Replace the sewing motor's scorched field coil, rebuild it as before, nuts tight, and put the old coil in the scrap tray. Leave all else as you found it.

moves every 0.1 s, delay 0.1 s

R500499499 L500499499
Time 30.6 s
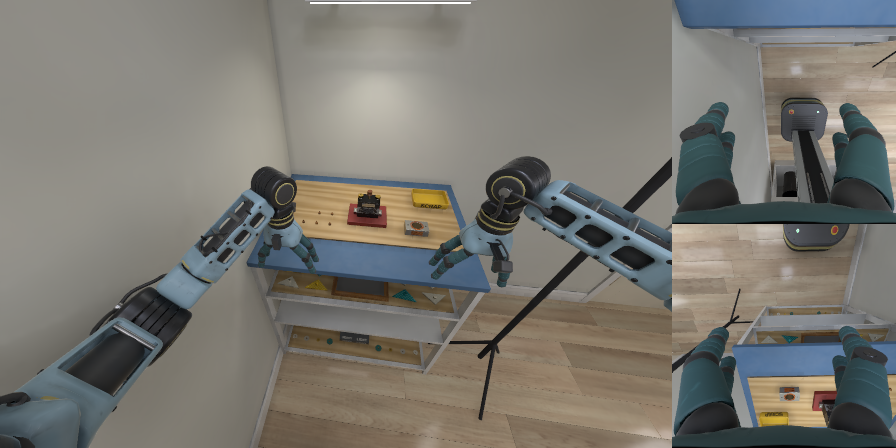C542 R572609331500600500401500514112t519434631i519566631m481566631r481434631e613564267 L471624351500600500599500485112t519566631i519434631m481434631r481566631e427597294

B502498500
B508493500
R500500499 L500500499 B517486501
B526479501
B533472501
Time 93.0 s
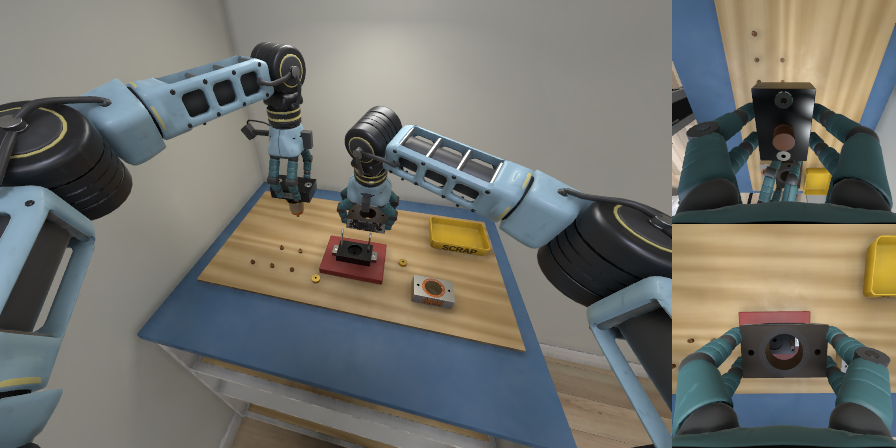C542 R522592358507595530597500478081t519452631i519549632m481549632r481452631e575550290 L478577364500600499523501597049t519532630i519467631m481467631r481533631e433532303

R569507515
R569511515
R568515514
R567518514
R566521514
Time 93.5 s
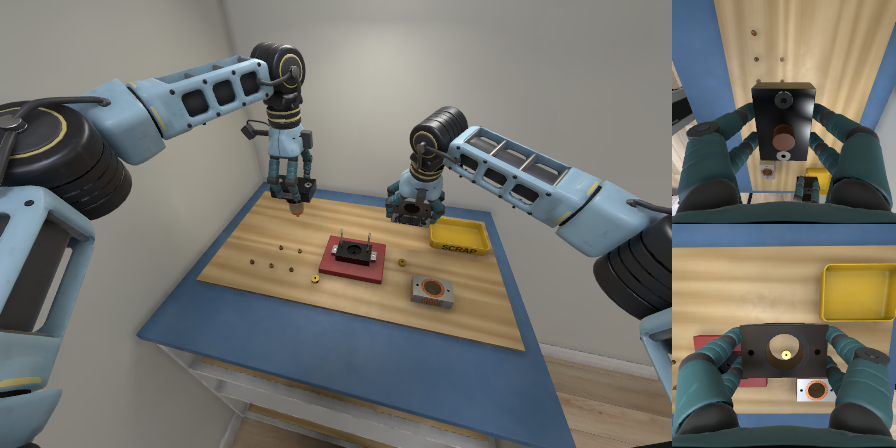C542 R549595365507595530597500478081t519452631i519549632m481549632r481452631e589553286 L478577364500600499523501597049t519532630i519467631m481467631r481533631e432532303

R566522514
R565522514
R563521514
R558521513
R543520509
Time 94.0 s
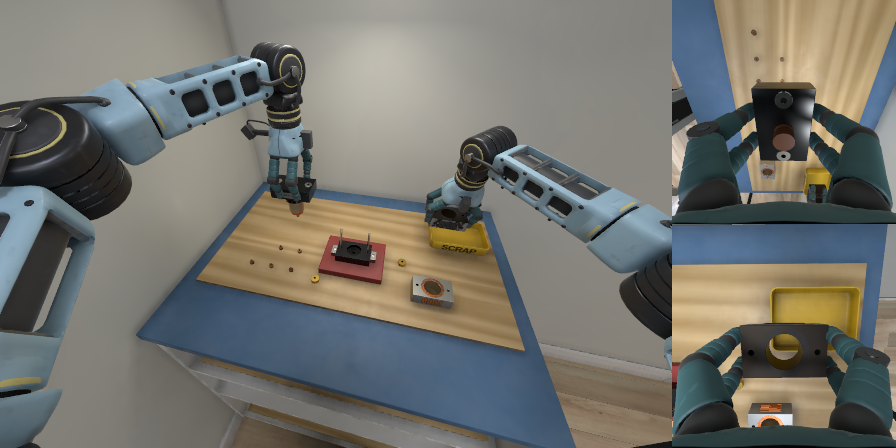C542 R576605372507595530597500478081t519452631i519549632m481549632r481452631e596557282 L478577364500600499523501597049t519532630i519467631m481467631r481533631e432532303

R527519504
R512512501
hold
hold
hold
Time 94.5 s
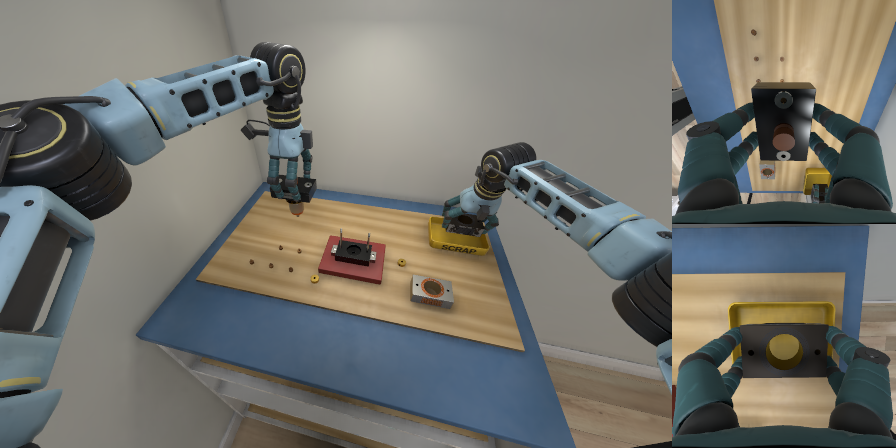C542 R589613375507595530597500478081t519452631i519549632m481549632r481452631e596560282 L478577364500600499523501597049t519532630i519467631m481467631r481533631e432532303

hold
hold
R498496497
R497496497
hold
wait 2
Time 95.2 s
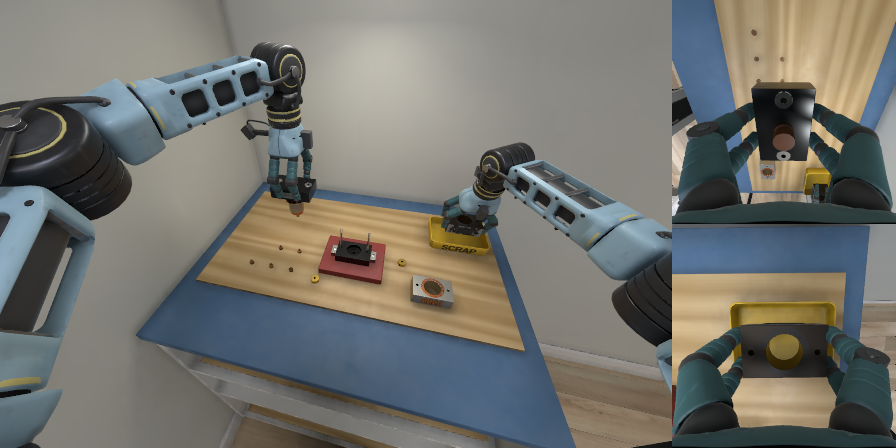C542 R588613375507595530597500477081t519452631i519549632m481549632r481452631e596560282 L478577364500600499523501597049t519532630i519467631m481467631r481533631e432532303

R499497497
hold
R499498497
R499502497
R498507497
R498511497
R498512497
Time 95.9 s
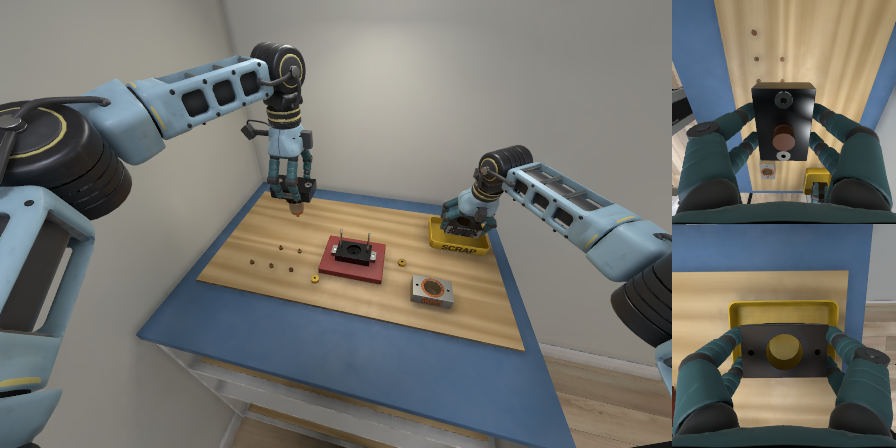C542 R588615375507595530597500477081t519452631i519549632m481549632r481452631e596561282 L478577364500600499523501597049t519532630i519467631m481467631r481533631e432532303

R499512497
R499511497
R499510497
R499509497
R499509497
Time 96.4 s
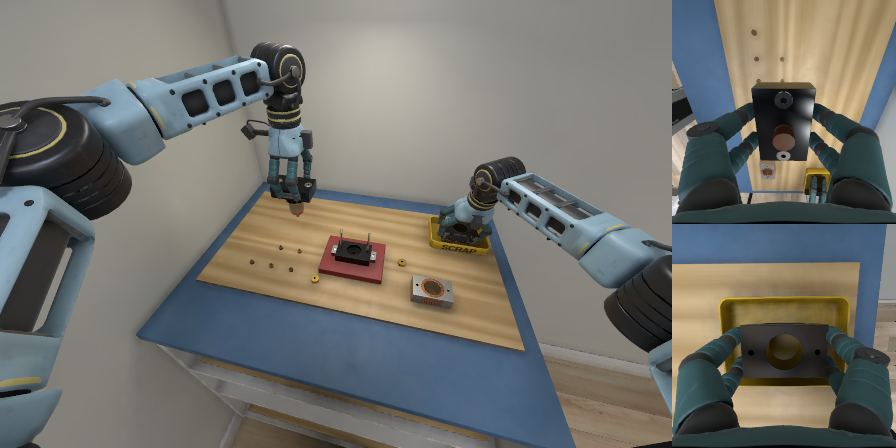C542 R588621375507595530597500477081t519452631i519549632m481549632r481452631e595563282 L478577364500600499523501597049t519532630i519467631m481467631r481533631e432532303

R500508497
R500505498
hold
hold
hold
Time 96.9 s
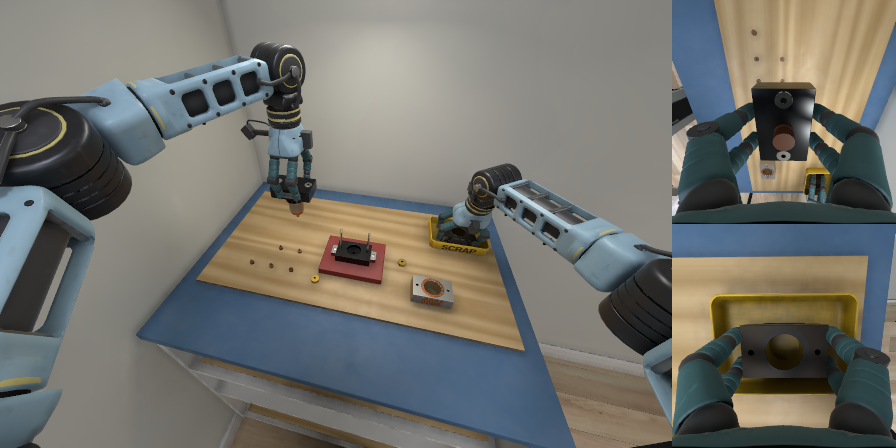C542 R588624375507595530597500477081t519452631i519549632m481549632r481452631e595565282 L478577364500600499523501597049t519532630i519467631m481467631r481533631e432532303

hold
R499499498t500515500i500476499m500476499r500523499
Rt500500501i500500501m500499500r500499500
Rt500498500i500502500m500502500r500498500
Rt500496500i500504500m500504500r500496500
Rt500493500i500506500m500506500r500494500
R500497498t500493500i500508500m500507500r500494500
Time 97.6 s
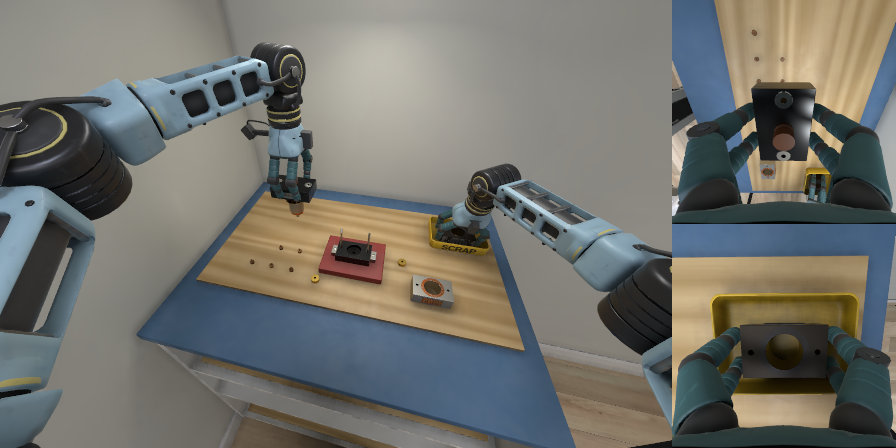C542 R588624375507595530597500477087t519449631i519552632m481552631r481449631e595565283 L478577365500600499523501597049t519532630i519467631m481467631r481533631e432532303

R500489498t500496500i500504499m500503500r500496500
R500479497i500500499
R498466496
R496458491i500499500
R486463478
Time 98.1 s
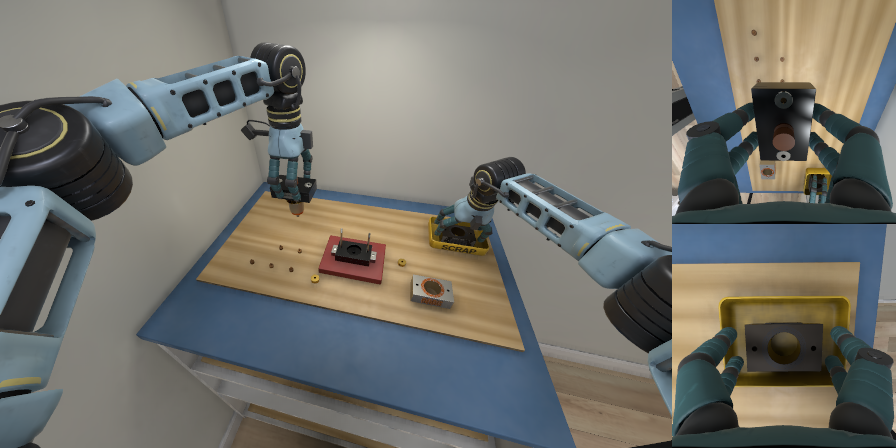C542 R588619375507595530597500477097t519443631i519556631m481557631r481444631e596563282 L478577364500600499523501597049t519532630i519467631m481467631r481533631e432532303

R475475462
R467488450
R464495443
R462499441 Lt500481496m500532489r500470491
R461500441
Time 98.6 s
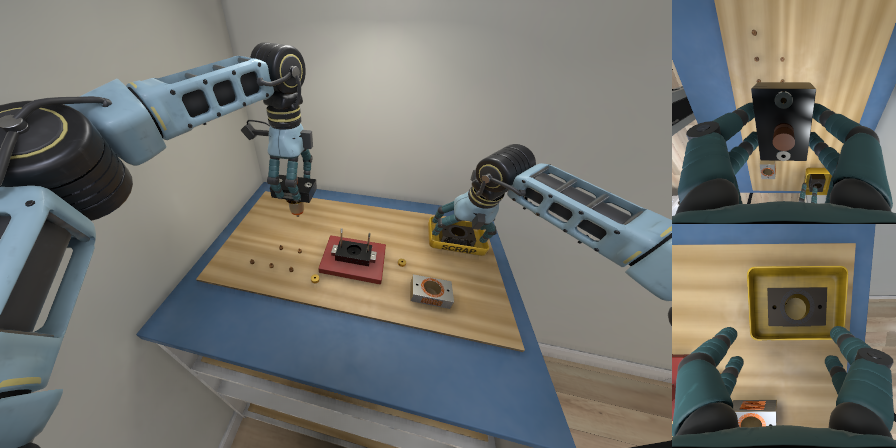C542 R578609362508595531597500477097t519443631i519556631m481556631r481444631e607559274 L478577365500600499523501597049t519532630i519467631m481467631r481533631e432532304

R461500441
R461501442
R464503446
R468507452
R478513466
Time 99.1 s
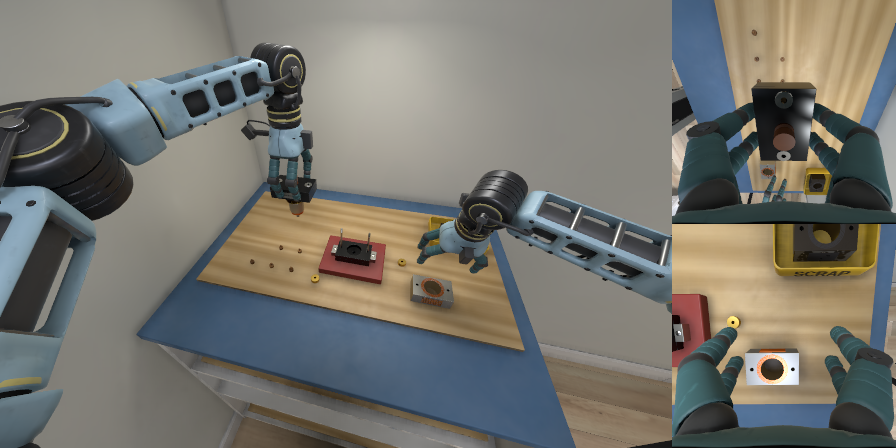C542 R563609339507595531597500477097t519443631i519556631m481556631r481444631e614560267 L478577365500600499523501597049t519533631i519467631m481467631r481533631e432532304

R487517479
R494515490
hold
hold
hold
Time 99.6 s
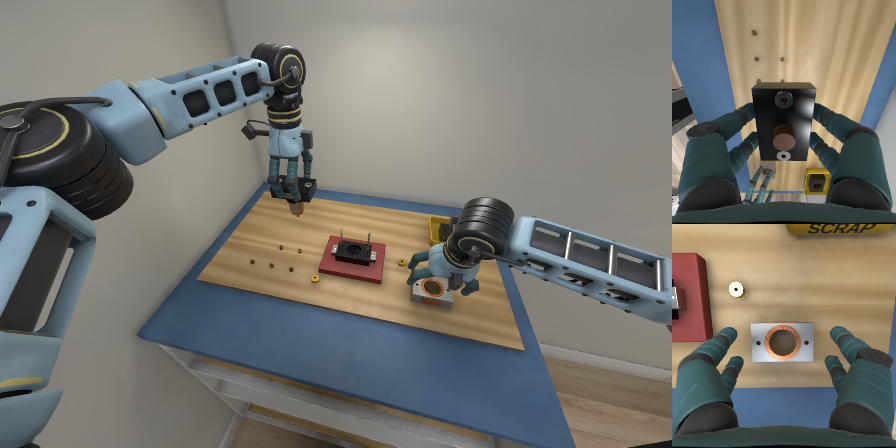C542 R557614330507595530597500477097t519443631i519556631m481556631r481444631e614562266 L478577365500600499523501597049t519533631i519467631m481467631r481533631e432532304

hold
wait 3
R501500500
hold
hold
hold
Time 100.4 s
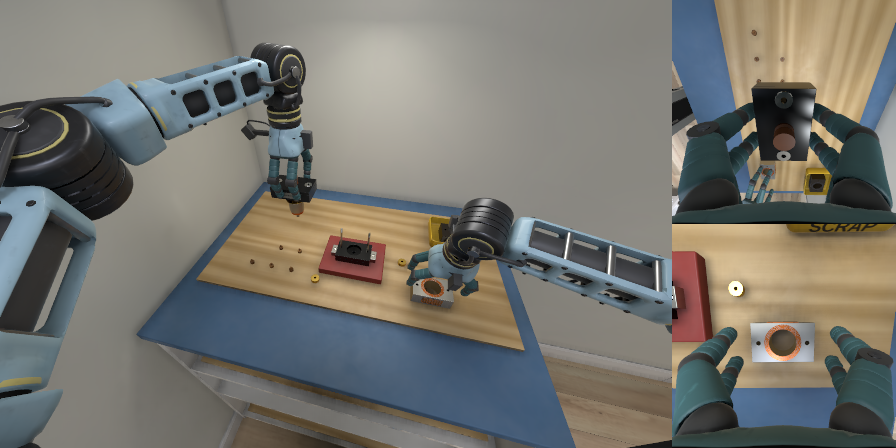C542 R557614330507595530597500477097t519443631i519556631m481556631r481444631e614562266 L478577365500600499523501597049t519533631i519467631m481467631r481533631e432532304

hold
R499504499t500496500i500505500m500505500r500495500
R498509499
R498514498
R498516498
R499517498
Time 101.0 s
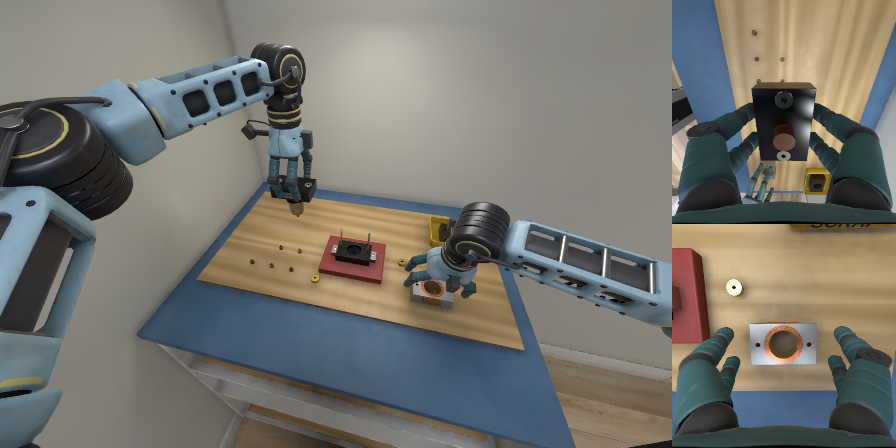C542 R557617330507595530597500477105t519439631i519561631m481561631r481439631e614563267 L478577365500600499523501597049t519533631i519467631m481467631r481533631e432532304

R500517498
R500515499
R500513499
hold
R500504499
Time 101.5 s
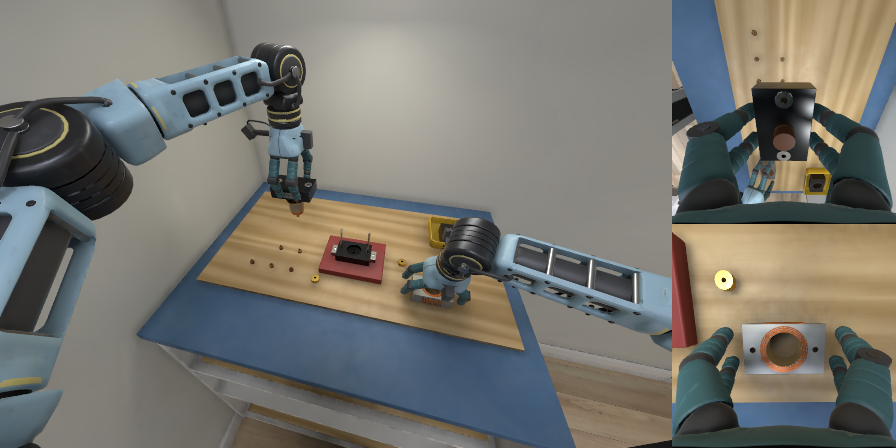C542 R557624330507595530597500477106t519439631i519562631m481561631r481439631e614566267 L478577365500600499523501597049t519533631i519467631m481467631r481533631e432532304

hold
hold
hold
Rt500512500i500488500m500489500r500512500
R501499498
R500499498t500511500i500489500m500489500r500511500
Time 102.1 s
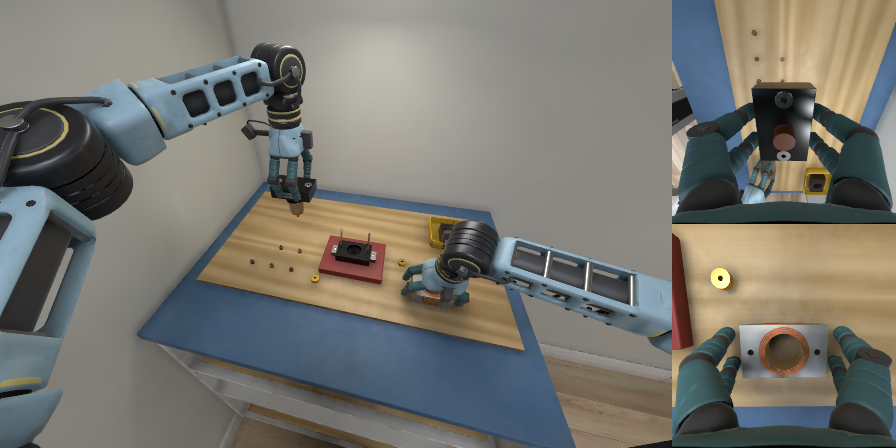C542 R557625330507595530597500477096t519445632i519557632m481557632r481443632e613567267 L478577365500600499523501597049t519533631i519467631m481467631r481533631e432532304

Ri500491499m500491499r500509499
Rt500498500i500501500m500496500r500499500
Rt500510501i500485501m500486501r500515501
R499499499t500522500i500468499m500469499r500532499
Rt500532496i500454492m500456493r500547492
Rm500456493
R500497499t500530497m500455493
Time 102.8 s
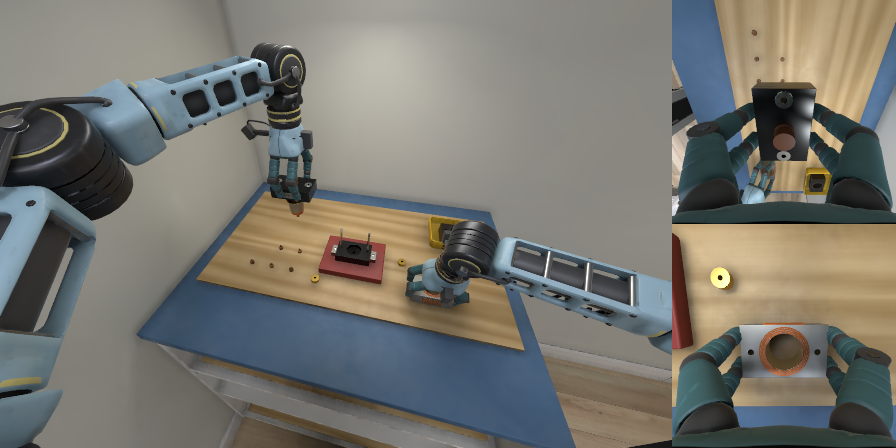C542 R557625330507595530597500477082t519452631i519549631m481549631r481451632e613567267 L478577365500600499523501597049t519533631i519467631m481467631r481533631e432532304

R500489498t500529497i500454492r500544492
R499479499
R495465501
R490455504
R478450511
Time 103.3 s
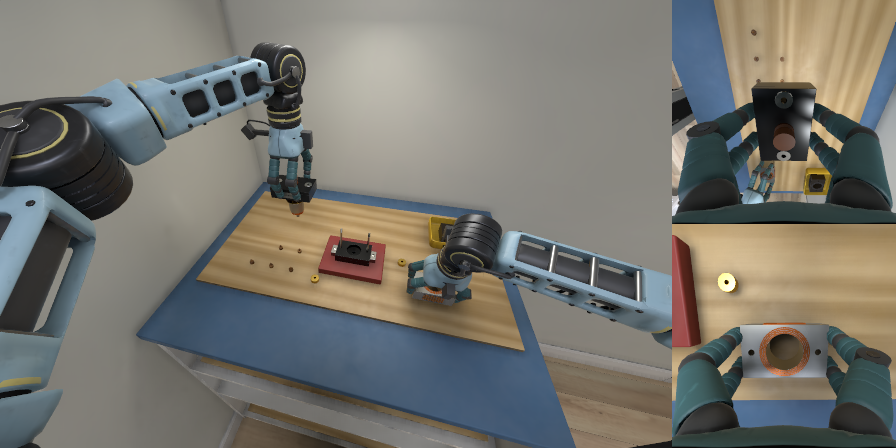C542 R556620330507595530597500477081t519452631i519549631m481549631r481452632e613565267 L478577365500600499523501597049t519533631i519467631m481467631r481533631e432532303

R467449518
R458452523 L499498498
R453454526
R450459527
R447465529
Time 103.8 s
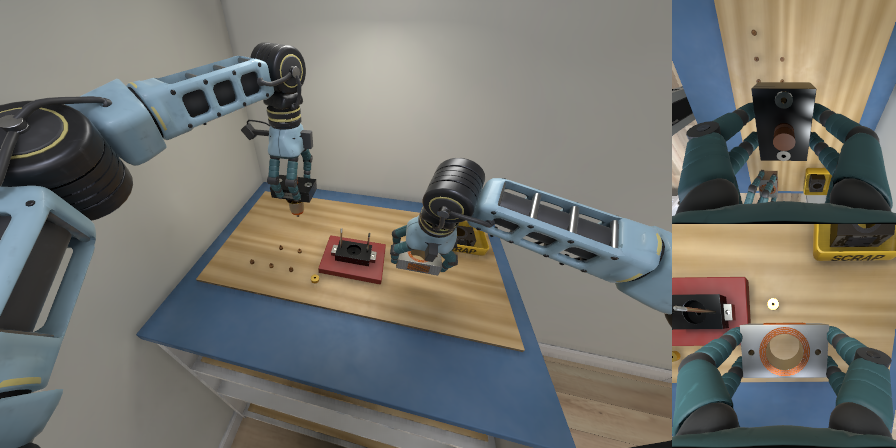C542 R544601338507595529597500477081t519452631i519549631m481549631r481452632e603558278 L478577365500600499523501597049t519533631i519467631m481467631r481533631e432532303

R444475530
R443484531
R446492529
R454498525
R468504517
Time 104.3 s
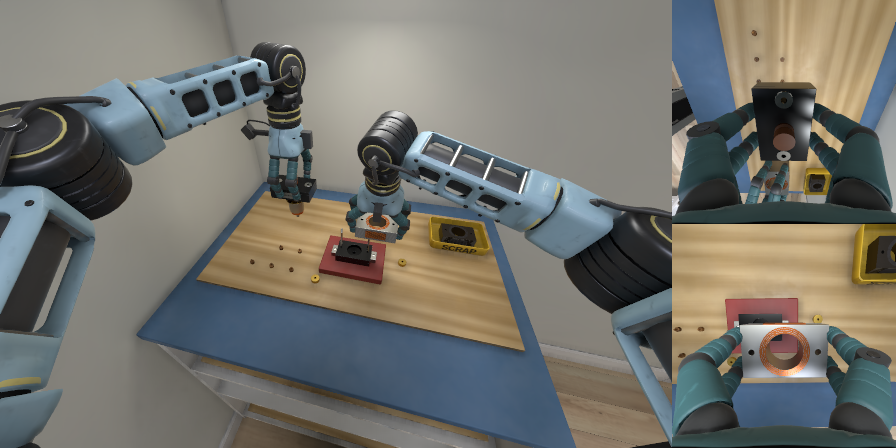C542 R522592351507595529597499477081t519452631i519549631m481549631r481452632e579552289 L478577364500600499523501597049t519533631i519467631m481467631r481533631e432532303

R482509509
R494508503
hold
hold
hold
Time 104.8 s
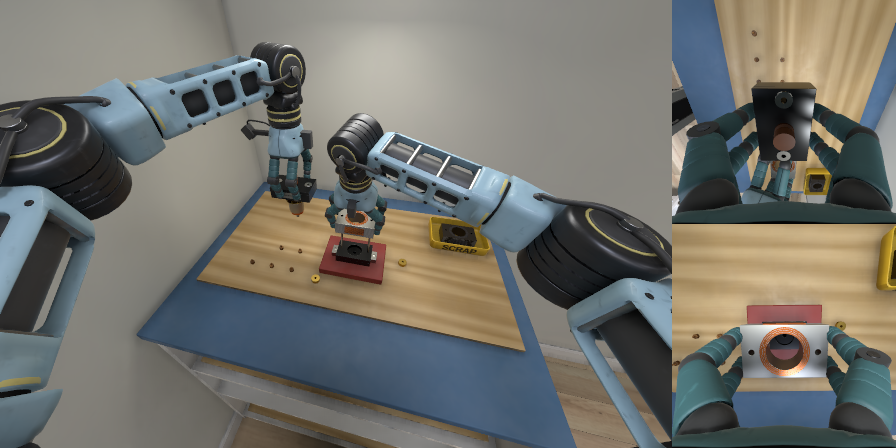C542 R513595356507595530597500477081t519452631i519549631m481549631r481452632e568552291 L478577364500600499523501597049t519533631i519467631m481467631r481533631e432532303

hold
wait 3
R502498497
hold
hold
hold
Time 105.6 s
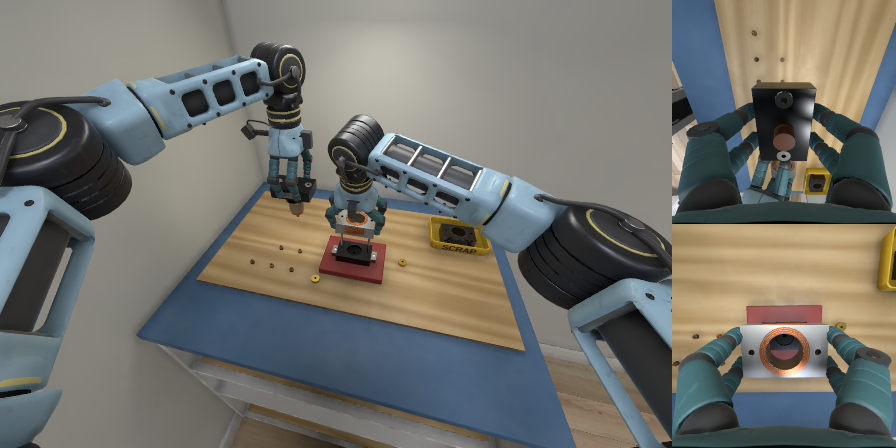C542 R513595356507595530597500477081t519452631i519549631m481549631r481452632e569553291 L478577364500600499523501597049t519533631i519467631m481467631r481533631e432532303

R500499498
R500500498
R500502498
R501502498
R501503498
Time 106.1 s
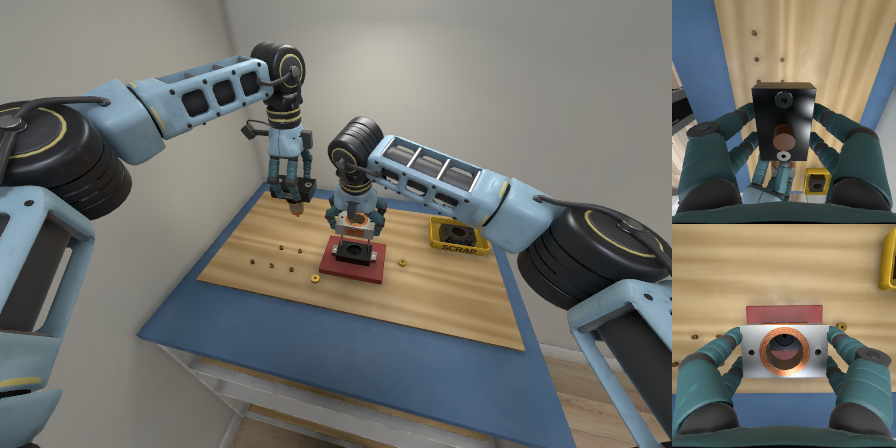C542 R513596356507595530597500477081t519452631i519549631m481549631r481452632e569553291 L478577364500600499523501597049t519533631i519467631m481467631r481533631e432532303

R501503498
R501503497
R500502497
R500501497
hold
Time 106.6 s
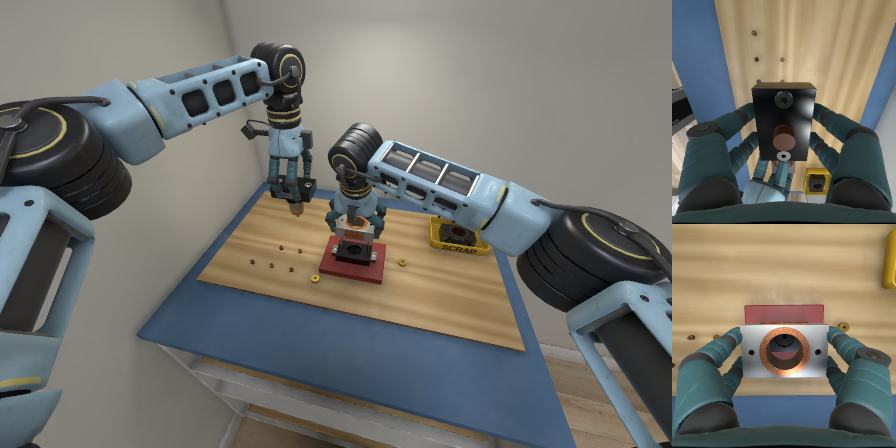C542 R513598356507595530597500477081t519452631i519549631m481549631r481452632e569554291 L478577364500600499523501597049t519533631i519467631m481467631r481533631e432532303

R501498498
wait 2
R501504498
R501511498
R501519498
R501522498
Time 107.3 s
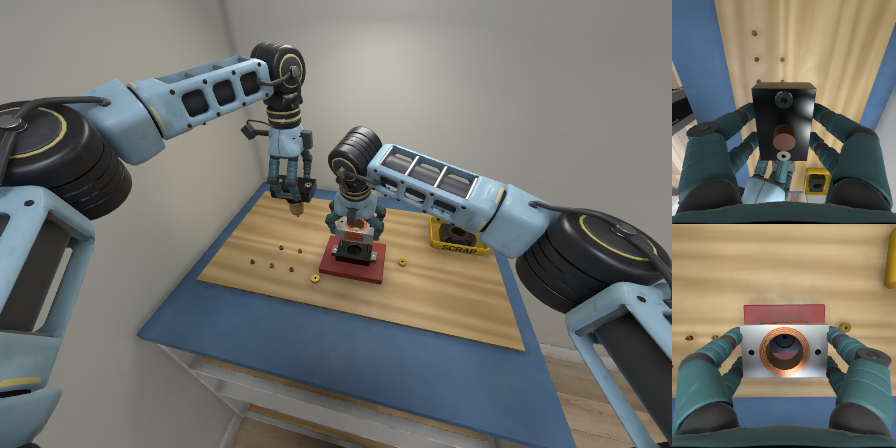C542 R513600356507595530597500477081t519452631i519549631m481549631r481452632e569555291 L478577364500600499523501597049t519533631i519467631m481467631r481533631e432532303

R501524498
R501523498
R501519498
R501514498
R501510498
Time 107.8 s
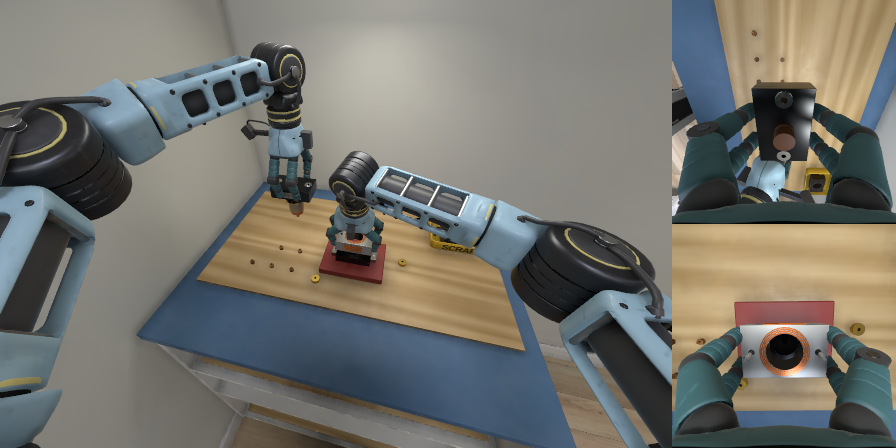C542 R513610356507595530597500478081t519452631i519549632m481549631r481452632e569560291 L478577364500600499523501597049t519533631i519467631m481467631r481533631e432532303

R501508498
hold
hold
hold
hold
